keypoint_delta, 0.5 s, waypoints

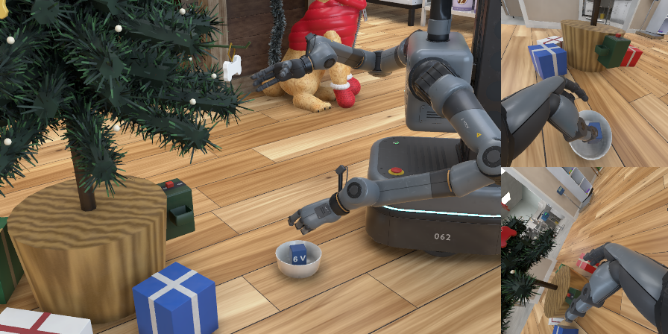R 39 537 1875, -59 14 -80, -75 29 60, 96, tips 17 -13 122, 29 106 124, 6 107 125, -18 107 121. L 123 850 1458, -21 74 63, 92 -8 40, 36, tips 17 -10 124, 27 -82 125, 6 -44 75, -13 -40 67. Camera 1030, -2 42 91, 100 4 0

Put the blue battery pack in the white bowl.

R500500500 L502494498496500498504500502t500500500i500500500m500500499r500500500
